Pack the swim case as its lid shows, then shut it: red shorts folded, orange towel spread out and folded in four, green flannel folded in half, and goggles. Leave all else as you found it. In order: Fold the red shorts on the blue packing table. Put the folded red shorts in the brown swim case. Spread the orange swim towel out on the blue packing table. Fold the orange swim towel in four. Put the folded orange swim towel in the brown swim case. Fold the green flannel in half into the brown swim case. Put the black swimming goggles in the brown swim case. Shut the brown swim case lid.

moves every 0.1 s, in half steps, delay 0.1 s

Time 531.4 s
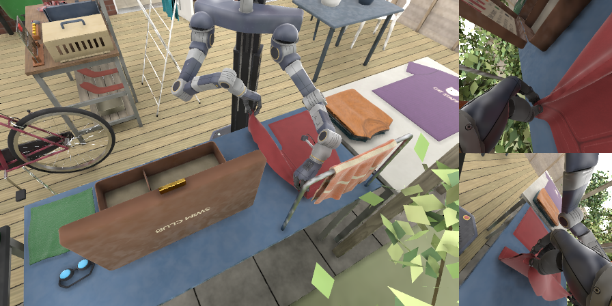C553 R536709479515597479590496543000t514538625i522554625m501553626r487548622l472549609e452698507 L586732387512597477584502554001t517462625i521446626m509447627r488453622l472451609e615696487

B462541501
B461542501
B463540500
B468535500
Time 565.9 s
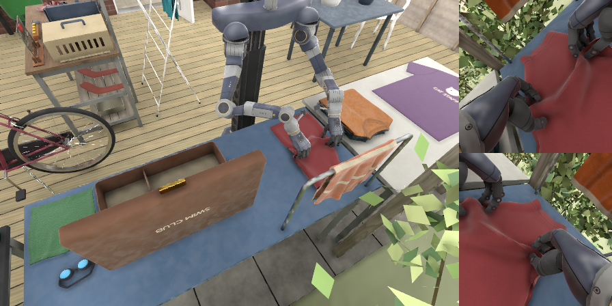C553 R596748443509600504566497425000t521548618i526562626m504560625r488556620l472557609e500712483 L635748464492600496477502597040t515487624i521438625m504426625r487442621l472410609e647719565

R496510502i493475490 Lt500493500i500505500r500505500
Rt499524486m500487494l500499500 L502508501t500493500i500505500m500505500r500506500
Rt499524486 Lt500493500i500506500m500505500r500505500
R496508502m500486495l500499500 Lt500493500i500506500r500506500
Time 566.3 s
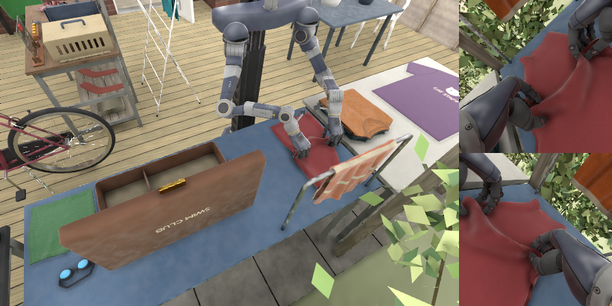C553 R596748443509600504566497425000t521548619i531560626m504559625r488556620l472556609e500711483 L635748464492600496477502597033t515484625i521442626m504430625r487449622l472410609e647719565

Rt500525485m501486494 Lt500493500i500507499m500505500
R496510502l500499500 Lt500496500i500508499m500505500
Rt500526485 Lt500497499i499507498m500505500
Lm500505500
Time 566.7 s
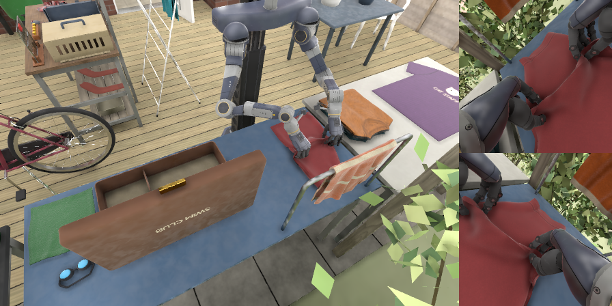C553 R596748443509600504566497425000t521548619i531560626m505559625r488556619l472555609e500711483 L635747464492600496477502597026t515482625i522448626m504435625r487453622l472410609e647719565

Li499504499m500505500
L502508504t500497500m499505500
Lm499505500
R497508503 Lt501483497i499507497m500504498r500497500l501501500
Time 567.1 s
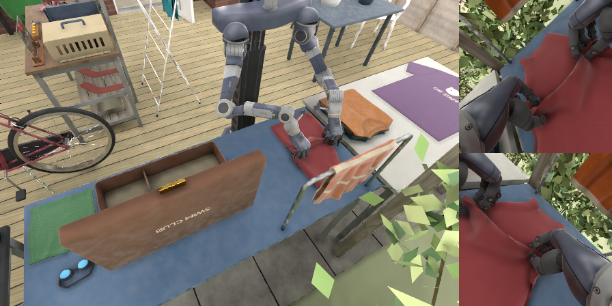C553 R596748443509600504566497425000t521548619i531560626m505559625r488556619l472554609e500711483 L635747464492600496477502597023t515483624i521451625m504439626r487453622l472410609e647719565

Lt503466491i498515493m500508496r500498500l501502501
Lt505454481i497522488m501512494l500503501
L503508503t504460483r500501500l500503501
Lt504462483i496523487m500506498r500503499l500501500
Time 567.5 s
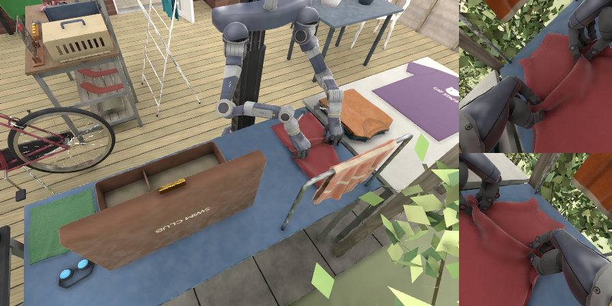C553 R596748443508600504566497425000t521548619i531560626m505559625r488556619l472554609e500711483 L635748464492600496477502597006t516470623i522452625m504447622r487451622l472412610e647719565

Lt504463483m500507498
Lt504462482m500508498
Lm501509497l500501500
R497510503 Lt504462481
Ll500502500
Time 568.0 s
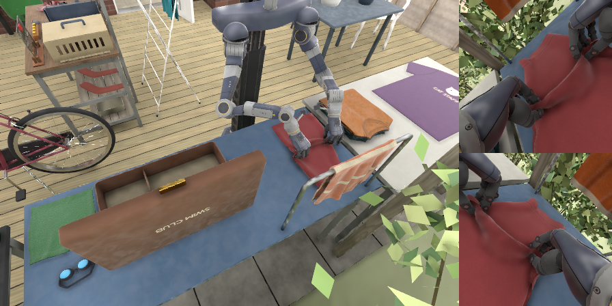C553 R596748443509600504566497425000t521548619i531560626m505559625r488556619l472554609e500711483 L635748464492600496477502597005t516469623i521451625m505448623r487452622l472414610e647719566

Lt504461481m500509496
R496508502
Ll500501500
hold
R497510503 Ll500501500
L503508503l500501500
R497508503
Ll500501500
Lm500510495
Ll500501500
Lt504461480
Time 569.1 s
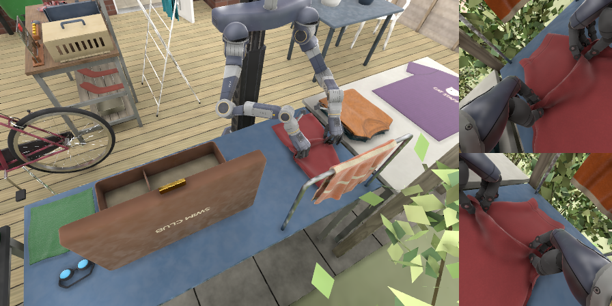C553 R596748443508600504566497425000t521548619i531560626m505559625r488556619l472554609e500711483 L635747464492600496477502597004t516469623i521450625m503448623r487452622l472417610e647719565

Lm502509496l500501500
hold
hold
R497510503 Ll500501500
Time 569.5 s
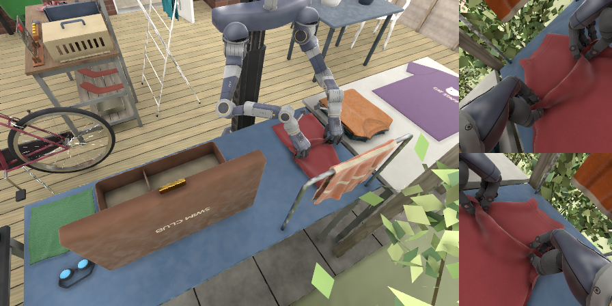C553 R596748443508600504566497425000t521548619i531560626m505559625r488556619l472554609e500711483 L635747464492600496477502597004t516469623i521450625m504448624r487452622l472419610e647719565

hold
hold
Lm501510495l500501500
R496508502
hold
Ll500501500
hold
R497510503
Ll501501500
R497508503
hold
Ll500501500
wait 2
R496506502 L500506503l500501500
R496498502e502490501 L500498503e499492502
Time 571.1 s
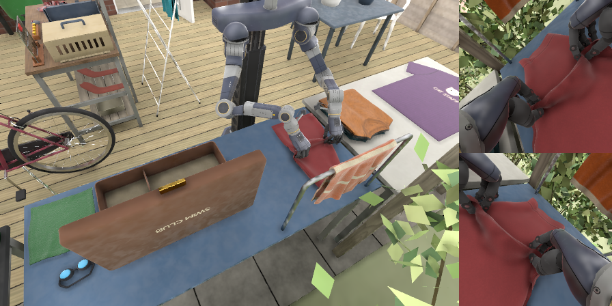C553 R596748444508600504566497425000t521548619i531560626m505559625r488556619l472554609e500712483 L635747464492600496477502597004t516469623i522450626m505448624r487452622l473422610e647719565

R499484502e502476501 L502484501i496526486e499476502
R499468502m500486494l500499500e502464501 L502466501l500501500e499464502
R497454503e501458498 L500452503e501458498
R497446503e501456496 L499446504e503456497
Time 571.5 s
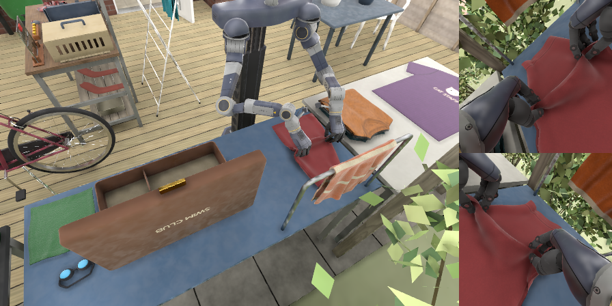C553 R596741444508600505566498425000t521548619i532560626m505558626r488556619l472554609e500705483 L635741464492600496477502597004t516469623i522450626m505449624r487452622l473423610e647712566

R499450502t499527484i488476490m500486493e503456497 L500452503l500501500e503458497
R499458502e501458498 L500458500e501458498
R499460502i490474489e501458498 L500460500e501458498
R499460502i495471487l500499500e501458498 L499458502l500501500e501458498
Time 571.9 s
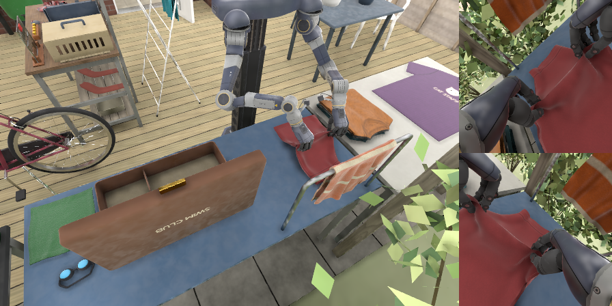C553 R596731444508600505566498425000t519550619i523563627m505556625r488556619l472553609e500695482 L635731464492600496477502597004t516469623i522450626m505449624r487452622l472424610e647703565

R499460502e501460498 L499460504e501460498
R499460502e503462500 L500460503e501460498
R499460502e503460500 L499460502l500501500e500460497
R499460502e501458498 L499460502e500458497
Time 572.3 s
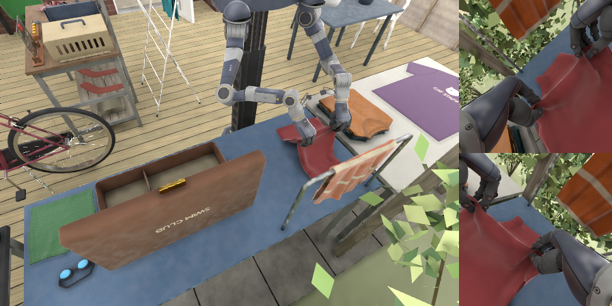C553 R596722444508600505566498425000t520550619i524563627m505556625r488556619l472552609e500686483 L635722464492600496477502597004t516469623i522450626m505449624r487452622l472425610e647694565

R499458502e501458498 L499460502l500502500e501458498
R499458502e501458498 L499458502e501458498
R499460502e503460500 L500460503e500460500
R499470502e502462501 L500470503l500502500e497462500
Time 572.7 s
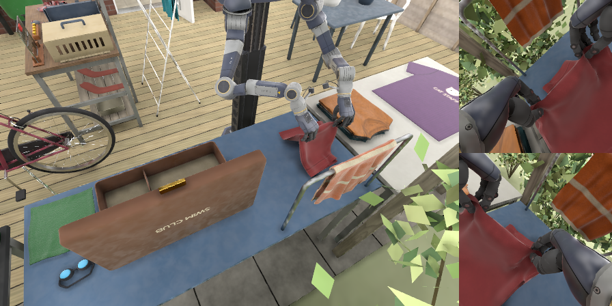C553 R596713443508600505566498425000t520550619i524563627m505556625r488556619l472552609e500677483 L635713464492600496477502597004t516469623i522450626m505449624r487452622l472427610e647685566

R499484502e502474501 L499482502e497474500
Le500490500
R497498503 Ll501502500
Ll501502500
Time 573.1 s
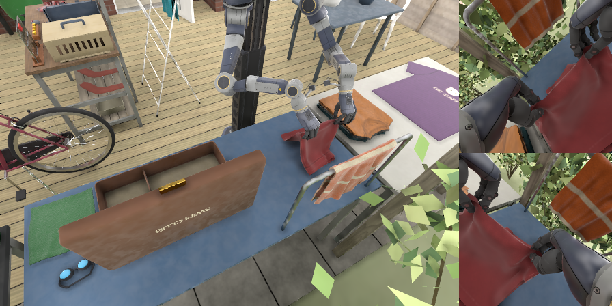C553 R596712444508600505566498425000t520550619i524563627m505556625r488556619l472552609e500674483 L635711464492600496477502597004t516469623i522450626m505449624r487452622l472428610e646682566

Lt504460480
Ll500502499
Ll500502499
Ll500502500
R499490502 L500490503l500502500
R499468502497500500500 L500468503498500499500
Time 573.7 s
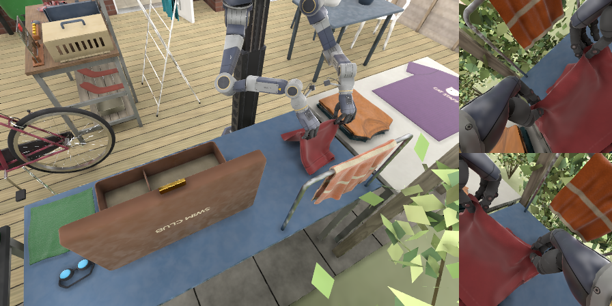C553 R596711444508600505566498425000t520550619i525563627m505556625r488556619l472552609e500674483 L635711464492600496477502597004t516468624i522450626m505448624r487452622l472431609e647682566

R499448502496500499500 L499448502496500499500l500502500
R499442502497500497500 L497442503496500499500
R499442502497500497500 L499444504497500497500l500502500
R500444503496500499500 L500444503497500497500l501502500
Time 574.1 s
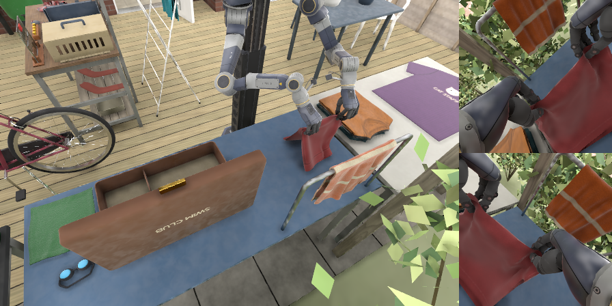C553 R596701443509600502566496425000t520550619i525563627m505556625r488556619l472552609e500671480 L635700464493600494477505597004t516468624i522450626m505448624r487452622l472433609e649679564

R499444502496500499500e504474480 L500444500m500511495l501502500e519476482
R499444502497500497500e502474478 L500442500496500499500l501502500e521474484
R499444502497500497500e505476481 L500444503
R500444503496500499500e507476482 L499444504497500497500l500502500
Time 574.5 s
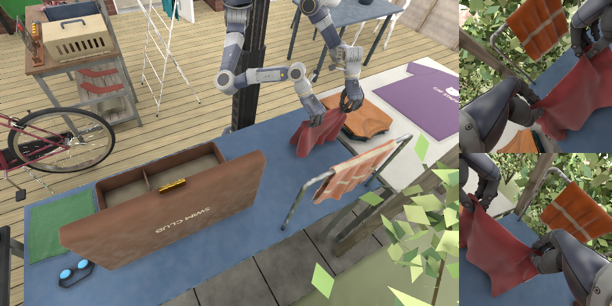C553 R596689443511599499566492425000t520550619i525563627m505556625r488556619l472552609e500666476 L635688463494599491477508597004t516468624i522450626m504449625r487453622l472435609e653675560

R499442502496500499500e507474482 L499444502497500497500
R499442502e507474482 L499444502497500497500l501502500
R499444502497500497500e508474484 L500444503496500499500l501503500
R499444502496500499500e507472482 L500442503496500499500
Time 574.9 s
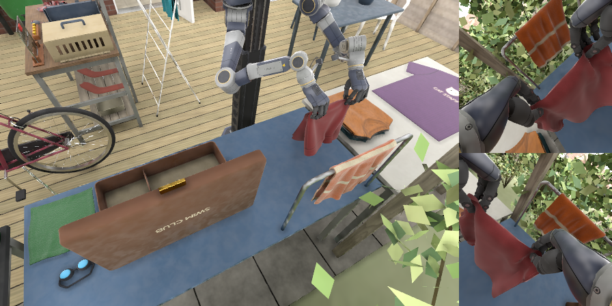C553 R596676443512599497566490425000t520550619i525563627m505556625r488556619l472552609e502660473 L636676463496599488477510597004t516468624i522450626m504449625r487453622l472437609e656669557

R497444503496500499500e508470484 L497444503497500497500
R497444503496500499500 L499444502497500497500l501503499
R499444502497500497500 L499444502496500499500
R499444502497500497500 L500444503496500499500
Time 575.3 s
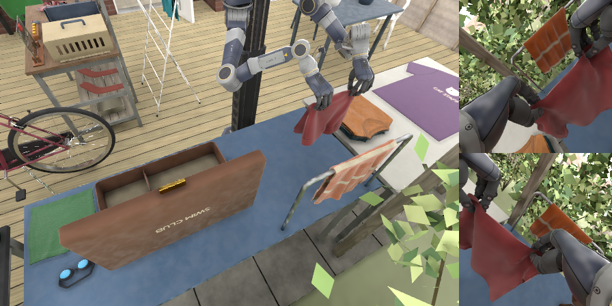C553 R596664443513599493566486426000t520550619i525563627m505556625r488556619l472552609e503654469 L636664463497599486477514596004t516468624i522450626m504448625r487453622l472440609e659663552

R499452502 L500452503
R500474503 L499474502
L499492502
hold
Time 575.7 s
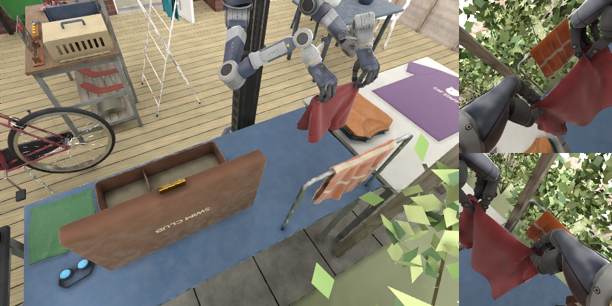C553 R597656443514599492565485426000t520550619i525563627m505556625r488556619l472552609e505651468 L636656463498599484477515596004t516468624i522450626m504448625r487453622l472441609e659660550

L499498504498500499500
R497498503
hold
hold
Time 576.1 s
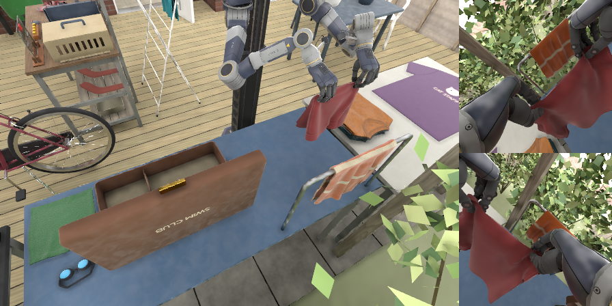C553 R597656443514599492565485426000t520550619i525563627m505556625r488556619l472552609e505651468 L636656463498599484478516596004t516468624i522450626m504448625r487453622l472441609e660660550

hold
hold
hold
hold
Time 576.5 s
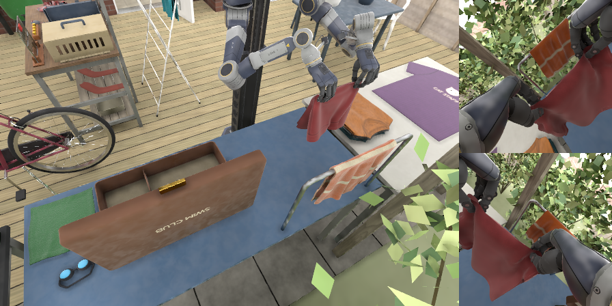C553 R596656443514599492565485426000t520550619i525563627m505556625r488556619l472552609e505651468 L636656463498599484478516596004t516468624i522450626m504448625r487453622l472441609e660660550

hold
hold
hold
hold
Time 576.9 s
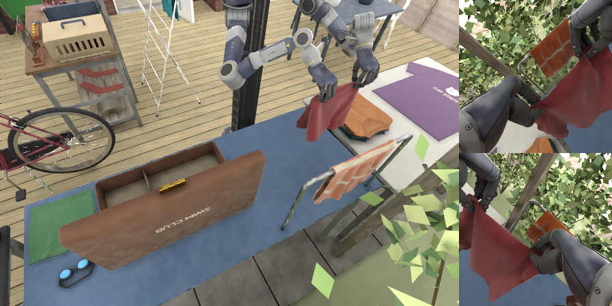C553 R596656443514599492565485426000t520550619i525563627m505556625r488556619l472552609e505651468 L636656463498599484478516596004t516468624i522450626m504448625r487453622l472441609e660660550

hold
hold
hold
hold
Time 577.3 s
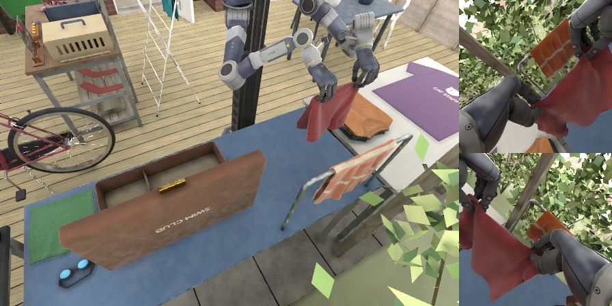C553 R596656443514599492565485426000t520550619i525563627m505556625r488556619l472552609e505651468 L636656463498599484478516596004t516468624i522450626m504448625r487453622l472441609e660660550

hold
hold
hold
hold
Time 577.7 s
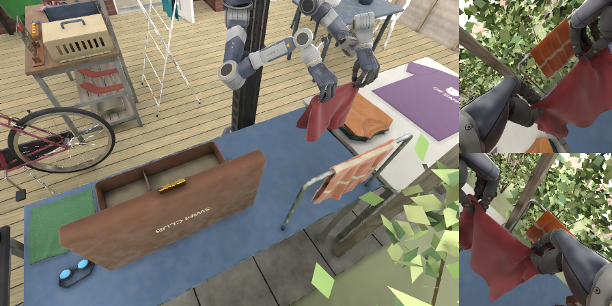C553 R596656443514599492565485426000t520550619i525563627m505556625r488556619l472552609e505651468 L636656463498599484478516596004t516468624i522450626m504448625r487453622l472441609e660660550

hold
hold
B500497500
B501492500
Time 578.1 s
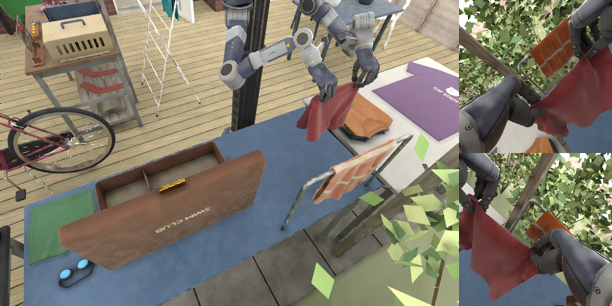C553 R596656443514599492565485426000t520550619i525563627m505555625r488556619l472552609e504651468 L636656463498599484478516596004t516468624i522450626m504448625r487453622l472441609e659660550

R496498502498500499500 B501486500
B502480500
R491498498500500500500 B502473500
B502467500
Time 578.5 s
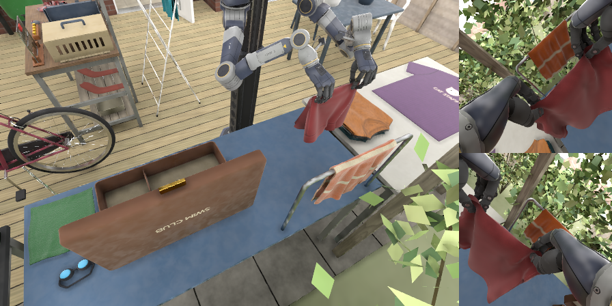C553 R591656439514599492565484426000t520550619i525563627m505555625r488556619l472552609e497651463 L630656460498599483477516596004t516468624i522450626m504448625r487453622l472441609e652660545

B503462500
B504458500
B504453500
B504449500
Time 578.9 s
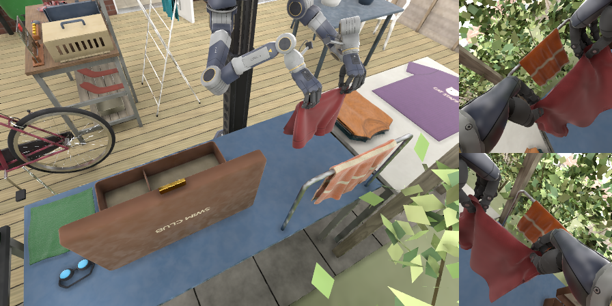C553 R575656430514599492566485426000t520550619i525563627m505555625r488556619l472552609e481651453 L615656450498599483478516596004t516468624i522450626m504448625r487453622l472441609e636660536

R494498501 B504445500
B504442499
B505438499
B505436500
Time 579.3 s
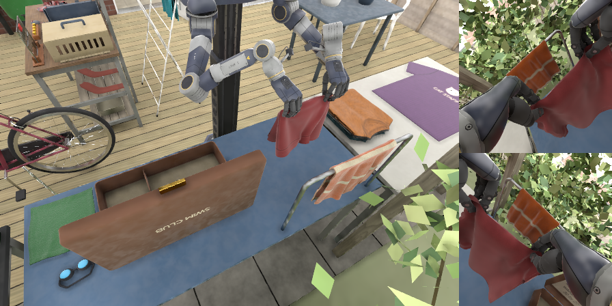C553 R554656417514599492565485426000t520550619i525563627m505555625r488556619l472552609e458651440 L593656437498599483478516596004t516468624i522450626m504448625r487453622l472441609e613660522

B505434500
B505433500
B506432500
B506432500
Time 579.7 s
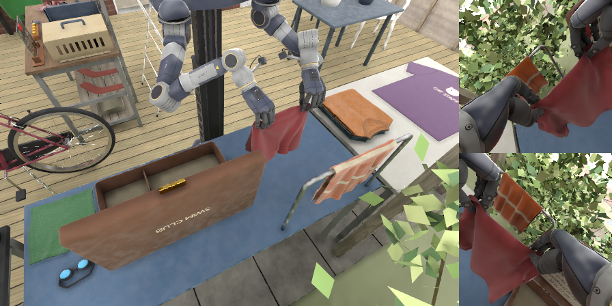C553 R528656401514599492565485426000t520550619i525563627m505555625r488556619l472552609e433651424 L567656422498599484478516596004t516468624i522450626m504448625r487453622l472441609e588660507

L499498502 B505432500
B505433500
B505435500
B505437499
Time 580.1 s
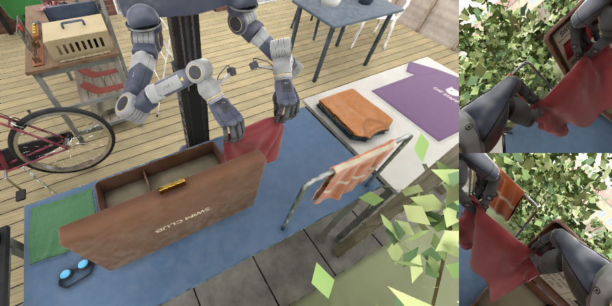C553 R501656385514599492565485426000t520550619i525563627m505555625r488556619l472552609e407651409 L541656406498599484478516596004t516468624i522450626m504448625r487453622l472441609e562660491

B505439499
B505442500
B504446500
B504450500
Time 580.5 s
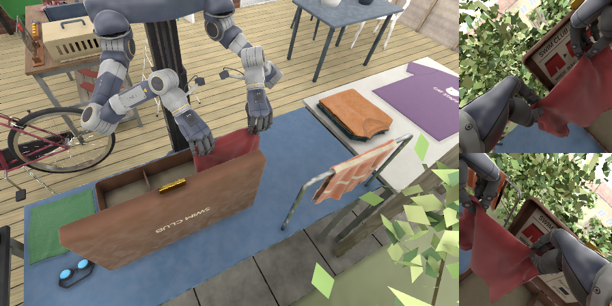C553 R478656371514599492565485426000t520550619i525563627m505555625r488556619l472552609e384651395 L517656392498599484478516596004t516468624i522450626m504448625r487453622l472441609e539660477

B503455500
B503459500
B503464500
B503470500
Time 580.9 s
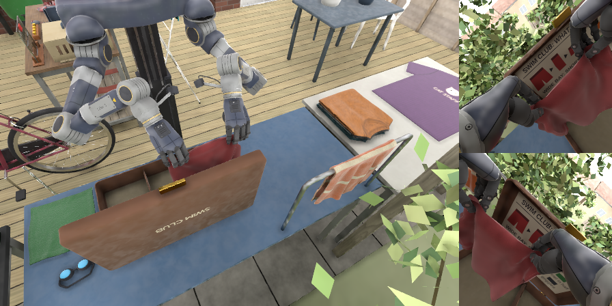C553 R461656361514599492565485426000t520550619i525563627m505555625r488556619l472552609e368651386 L500656382498599484478516596004t516468624i522450626m504448625r487453622l472441609e523660468

B502475500
B501481500
B501487500
B501494500
